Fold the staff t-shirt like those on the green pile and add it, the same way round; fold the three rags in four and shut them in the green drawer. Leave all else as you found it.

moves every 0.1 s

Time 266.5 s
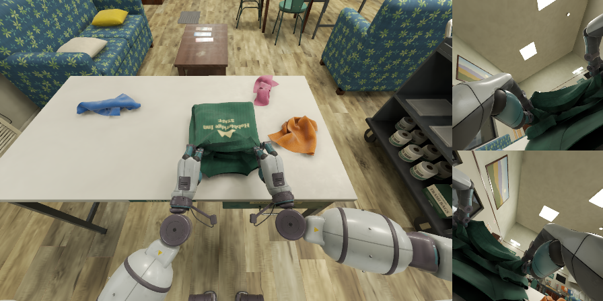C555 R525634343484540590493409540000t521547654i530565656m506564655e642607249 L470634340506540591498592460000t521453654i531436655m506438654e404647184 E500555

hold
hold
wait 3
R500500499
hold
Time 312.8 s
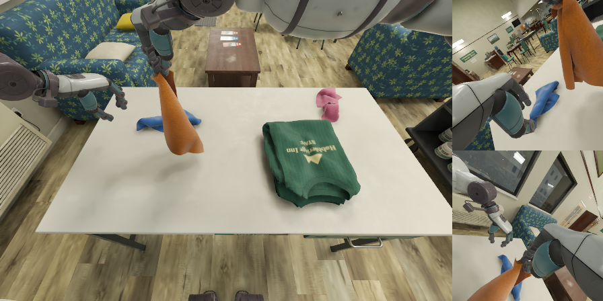C555 R452564358484598515428478566000t520549654i531563655m506562653e597525328 L399608366506599512454513412036t521470653i530414655m506414655e326558239 E500555

R477535488500508499500e470512513 L477508494497496502500
R491540489500507499500e484520508 L487507493497496502500
R509541491501504500500e504526501 L498507493497497501500
R523539494501501501500e521528493 L504504494498497501500
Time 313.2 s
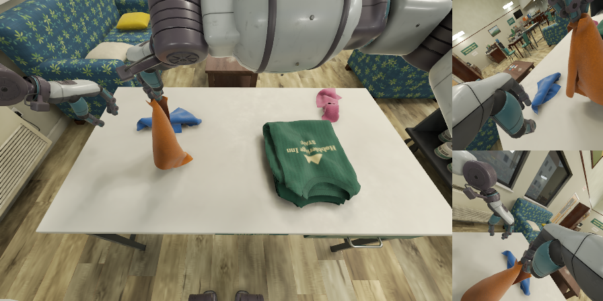C555 R448581353486598516435479573000t520549654i531563655m506562653e590533331 L393611363504600508458509409036t521470653i530414655m506414655e325554235 E500555

R531535495501500501500e532526488 L507502495499497501500
R534534495501500501500e534524485 L508501495
R535534495501500501500e536524482 L508504494499498500500
R534532496e536521480 L508502495499497500500
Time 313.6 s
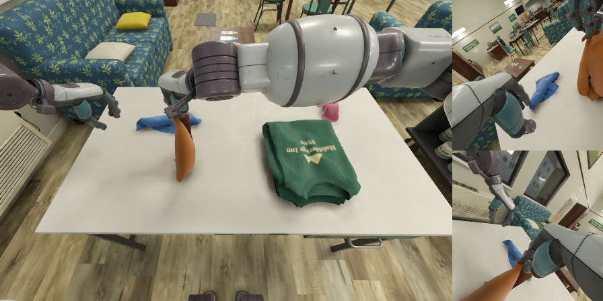C555 R461596351484597518435476572000t520549654i531563655m506562653e604544325 L395612360503600507462507408036t521470653i530414655m506414655e324554235 E500555

R534532496500500501500e535520478 L510503494
R535533496501500501500e535521476 L511505494499498501500t501497500i500502500m500502500
R535533496e534522474 L514505493498497501500t501495500m500501500
R534534494501500501500e533523472 L519506492498497501500t501492499i500505499m500502499
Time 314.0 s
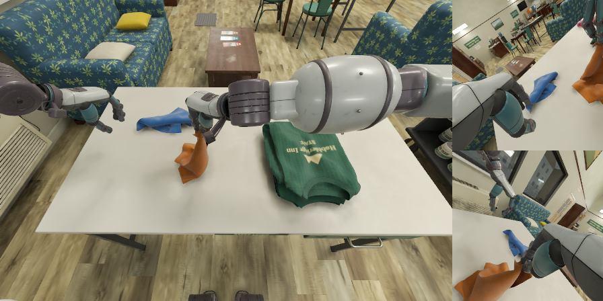C555 R476610350483597519435474572000t520549654i531563655m506562653e619553315 L400614358502600505465506406032t521468653i530416655m506415655e325556236 E500555

R533534494502500502500e533523469 L526507491498497501500t500499500i500501500m500501500
R533535493503500503500e532523467 L534509490498497501500m500502500
R533533493503500503500e531520465 L540509489498496501500
R534533493502500502500e530519463 L543511488498496501500
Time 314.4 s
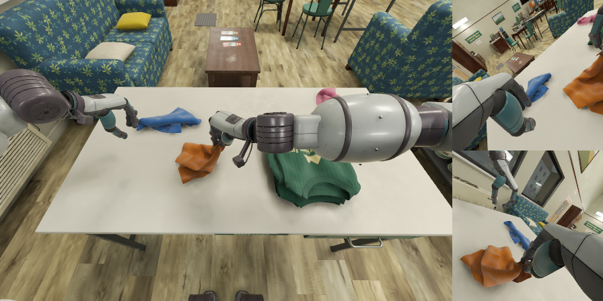C555 R491624347480595523436469571000t520549654i531563655m506562653e633563301 L414618353501600502470503405029t521466653i530417655m506417655e328566241 E500555

R535530494503500503500e529516461 L544510487498496501500
R534530494504500504500e528516459 L543512485498495500500
R530525495504500504500e524514462 L539512485499495500500
R525518496504500503500e519511467 L533510486500495500500
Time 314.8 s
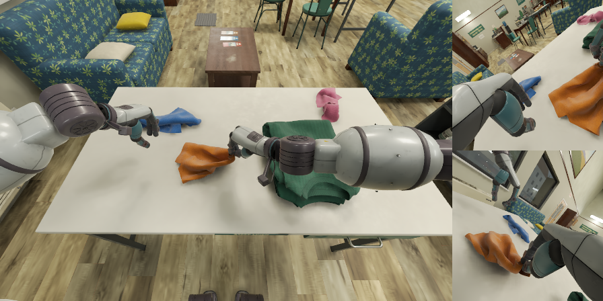C555 R504637345475593528438462569000t520549654i531563655m506562653e644570284 L431622347501600501477501403029t521467653i530417655m506417654e334581250 E500555

R518514497503500503500e513508476 L525509489500496500500
R512509498502500502500 L516506493500497500500
R506504499 L508503496
R502501500
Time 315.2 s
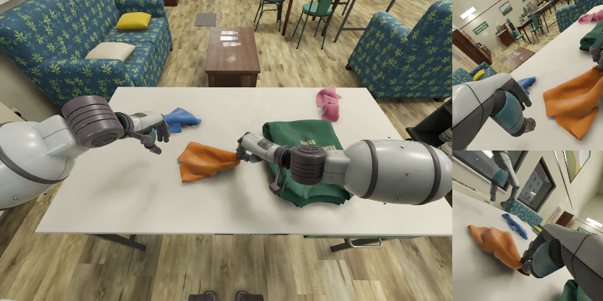C555 R510640344472591531439458568000t520549654i531563655m506562653e649571276 L439625343501600501482501402029t521467653i530417655m506417654e338588254 E500555

L500500500
L500501500
hold
hold
L506500503497502501500t500499500i500502500m500502500
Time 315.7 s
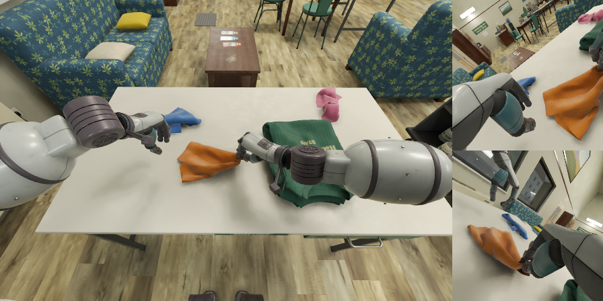C555 R510641344472591531439458568000t520549654i531563655m506562653e649571276 L440625344500600500481500402029t521467653i530417655m506417654e339588254 E500555

L512501506495505502500t500497499i500503499m500501499
L519503509493508504500t500499500i500502500m500501500
L523505510490509505500
L524507510489510504500
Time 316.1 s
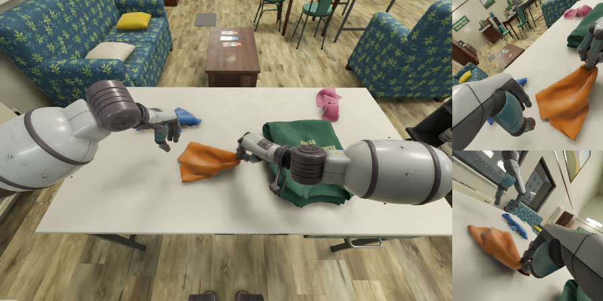C555 R510641344473591531439459568000t520549654i531563655m506562653e649571276 L448626347495599488471487405027t521466653i530419655m506418654e347594266 E500555

L523509509489510504500
L521511508490510504500e525507533
L520512508490511504500
L518513507490511504500
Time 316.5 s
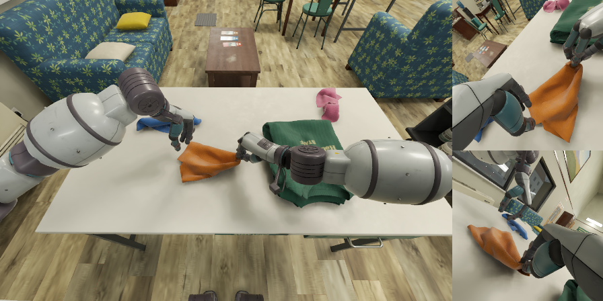C555 R510641344473591531439459568000t520549654i531563655m506562653e649571276 L456631350486596474457471414027t521466653i530419655m506418654e357597280 E500555

L517515505490510504500
L516517504492508504500
L515518503494506503500
L511521501
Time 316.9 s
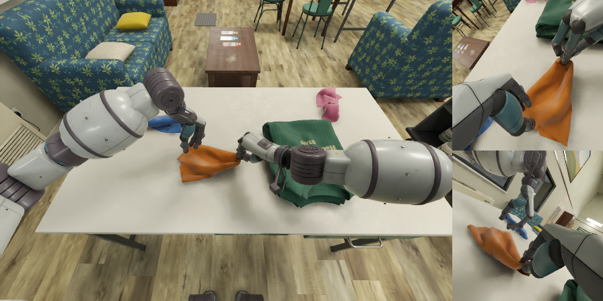C555 R510641344472591531439459568000t520549654i531563655m506562653e648571276 L462639351478591466450459424027t521466653i530419655m506418654e367601289 E500555

L508523500499501500500
L504523499
L501520499
L499515499
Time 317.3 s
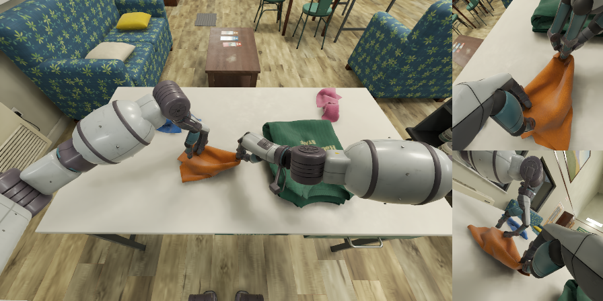C555 R510641344472591531439459568000t520549654i531563655m506562653e649571276 L464648350477591465450459424027t521466653i530419655m506418654e369605288 E500555

L498511499
hold
hold
L500500500
hold
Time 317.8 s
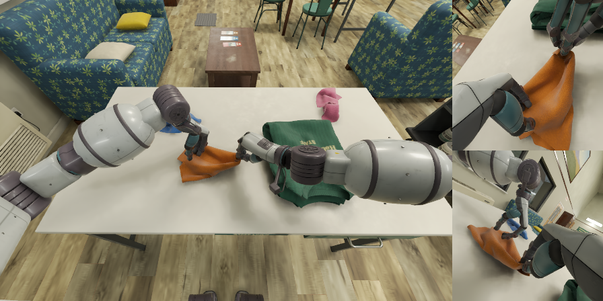C555 R510641344472591531439458568000t520549654i531563655m506562653e649571276 L463650350478591465450459424027t521466653i530419655m506418654e369605286 E500555

Lt500499500i500502500m500502500
L500499500t500495500i500506500m500505500
L500499499
L499499499t500495500i500506500m500505500
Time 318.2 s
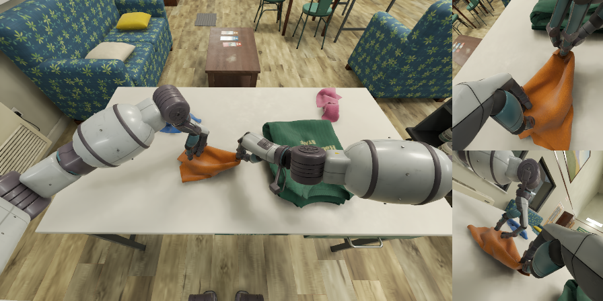C555 R510641344472591531439458568000t520549654i531563655m506562653e649571276 L463650350478591466450459424018t522462653i530424655m506423654e369605286 E500555

L499499499t500496500i500506500m500505500
L499499499t500496500i500506500m500505500
L499500498t500496500i500506500m500505500
Lt500496500i500506500m500505500
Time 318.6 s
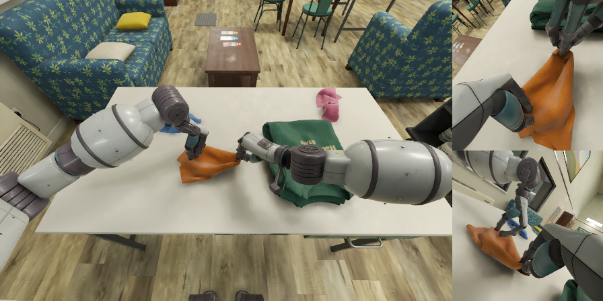C555 R510641344472591531439458568000t520549654i531563655m506562653e649571276 L463650349478591466450459424007t522457653i530431655m506429655e368605286 E500555

L499499499t500495500i500506500m500505500
L499499499t500495500i500507499m500505500
L499499499t500495500i500506499m500505500
Lt500495500m500505500
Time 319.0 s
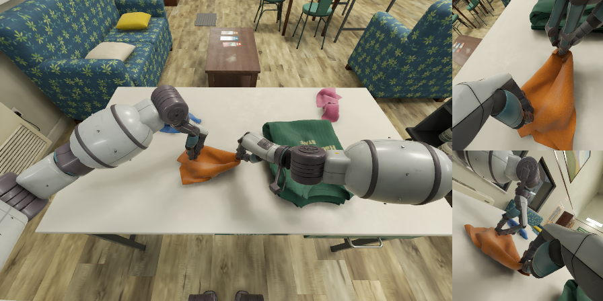C555 R510641344472591531439458568000t520549654i531563655m506562653e649571276 L463649349478591466450459424000t522453654i530437655m506435655e368605285 E500555

Lt500494500m500505500
Lt500493500i500503499m500504500
Lt500496499i500504499m500501500
Lt501490496i499508497m500502498
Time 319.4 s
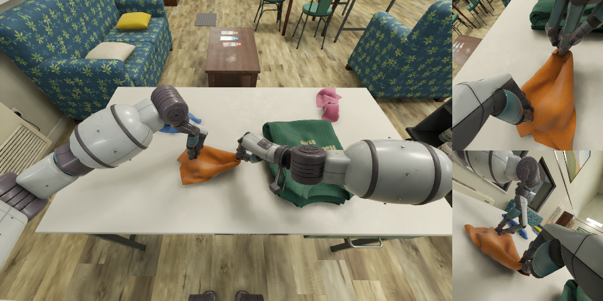C555 R510641344472591531439458568000t520549654i531563655m506562653e649571276 L463649349478591466450459424000t521451655i530436655m506438655e368605285 E500555

Lt501483494i499513495m500505497
Lt502479493i499514495m500506497
hold
hold
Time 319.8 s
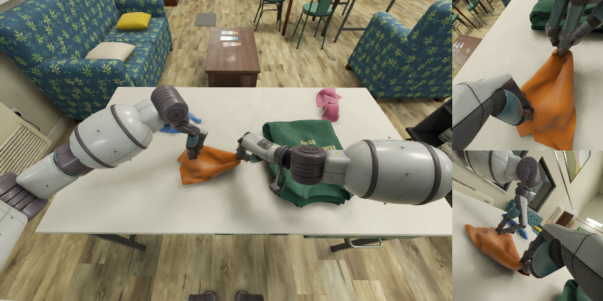C555 R510641344472591531439458568000t520549654i531563655m506562653e649571276 L463649349478591466450459424000t520449654i530438655m506440654e368605285 E500555

Lt501499499i500499500m500495501
Lt500500499i500497500
hold
Li500500499m500499500
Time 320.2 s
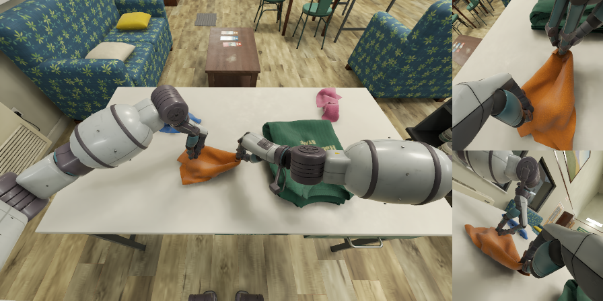C555 R510641344472591531439458568000t520549654i531563655m506562653e649571276 L463649349478591466450459424000t520450653i531434655m506436655e368605285 E500555

L499496499502499499500t501497499i500502499
L499491498504498498500t501491497i499506498m500503499
L498486497506497497500t502489496i499508497m500503498
L497483495507496496500t501497499i500503499m500501500
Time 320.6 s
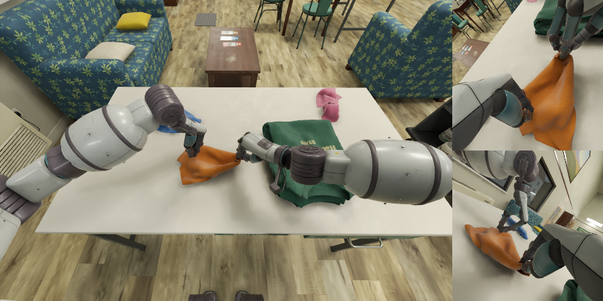C555 R510641344472591531439458568000t520549654i531563655m506562653e649571276 L462645348482594471451466420000t520448652i530435655m506437654e365604283 E500555

L497482495507495496500
L497481496507495496500i500502499e485492488
L497483496507495496500
L497485497507496496500
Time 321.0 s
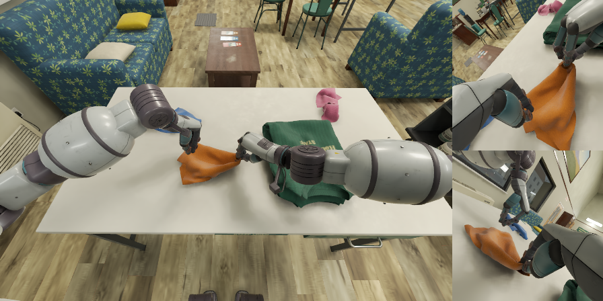C555 R510641344472591531439458568000t520549654i531563655m506562653e648572276 L461638347489598481456478413000t521449653i531435655m506437654e359602278 E500555

L498490497505497497500
L499492499503498498500
L500496499501499499500
hold
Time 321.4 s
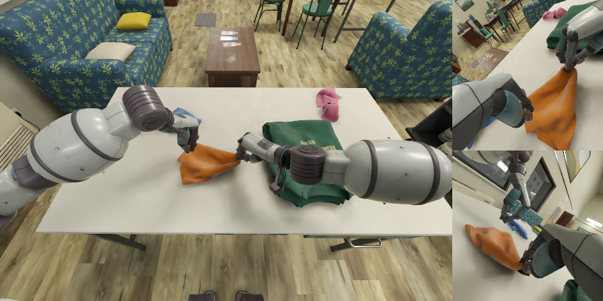C555 R510641344472591531439458568000t520549654i531563655m506562653e648572276 L461635347492598484458483411000t521448653i531435655m506437654e357601275 E500555

hold
L500502498502498499500t500498499
L501504496505495498500t500503500i500497500m500496500
L502507494508492497500t500513501i501489501m500487501
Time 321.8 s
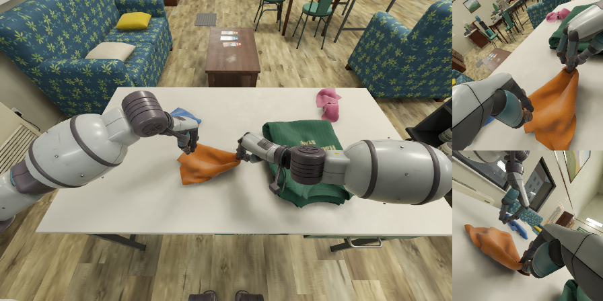C555 R510641344472591531439458568000t520549654i531563655m506562653e648572276 L461636346495599489462488408000t520450652i531434654m506435654e356602273 E500555

L503509493509490497500t501517501i501484501m500481501
L502511493509490497500t500518500i500484500m500485500
L501512493509491497500t500511500i499489500m500490500
L501514494506495498500t500505500
